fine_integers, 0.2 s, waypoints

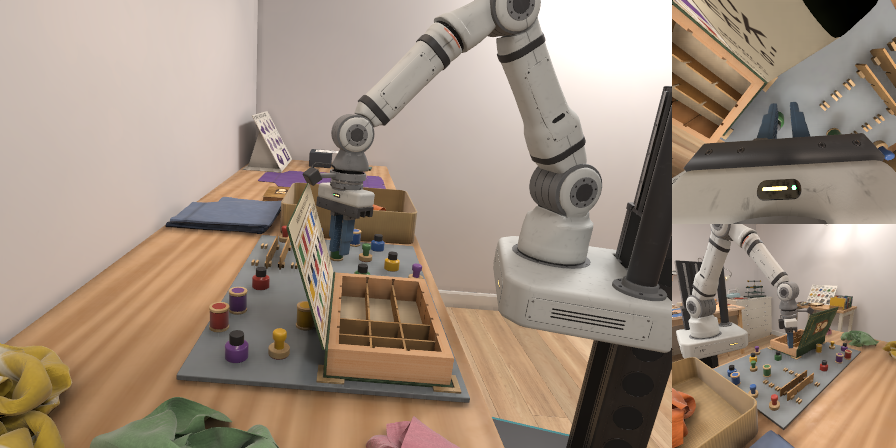R 495 255 94, 3 6 -100, 87 -49 -1, 17. Camera 286 1101 402, 24 -93 -29, -96 -27 7
49503,25528,9352,-26797,-15604,-809,1700

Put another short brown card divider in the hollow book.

53322,22833,8965,-25473,-17806,-580,1700
